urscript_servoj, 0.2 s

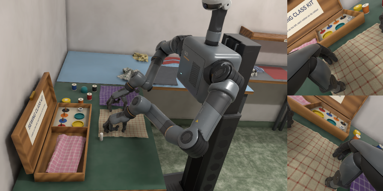R joints -7 70 -45 132 -1 -57 89, 413 -229 823, 3 13 -99, 98 -21 0, 62, tips 16 9 123, 27 85 125, 6 89 126, -13 40 67. L joints 37 37 -78 113 7 -67 83, 459 -41 822, -2 -13 -99, -98 22 0, 62, tips 17 -9 124, 27 -85 125, 6 -89 125, -13 -41 66. Torso joints 684. Camera 715 984 1625, -31 -82 -48, -95 29 12
servoj([-0.1147, 1.2152, -0.7861, 2.3115, -0.0209, -0.9992, 1.5567]) # right
rq_move(92) # right
set_thumb([0.016, 0.009, 0.123]) # right
set_index([0.027, 0.085, 0.125]) # right
set_middle([0.006, 0.089, 0.126]) # right
set_ring([-0.013, 0.040, 0.067]) # right
servoj([0.6469, 0.6394, -1.3597, 1.9759, 0.1215, -1.1690, 1.4544]) # left
rq_move(92) # left
set_thumb([0.017, -0.009, 0.124]) # left
set_index([0.027, -0.085, 0.125]) # left
set_middle([0.006, -0.089, 0.125]) # left
set_ring([-0.013, -0.041, 0.066]) # left
set_torso([0.684])

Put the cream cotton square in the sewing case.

servoj([-0.1288, 1.2318, -0.7733, 2.3349, -0.0145, -1.0013, 1.5622]) # right
rq_move(94) # right
set_middle([0.006, 0.086, 0.125]) # right
servoj([0.6430, 0.6504, -1.3548, 2.0032, 0.1282, -1.1840, 1.4523]) # left
rq_move(94) # left
set_index([0.027, -0.084, 0.125]) # left
set_middle([0.006, -0.086, 0.125]) # left
set_ring([-0.014, -0.040, 0.067]) # left
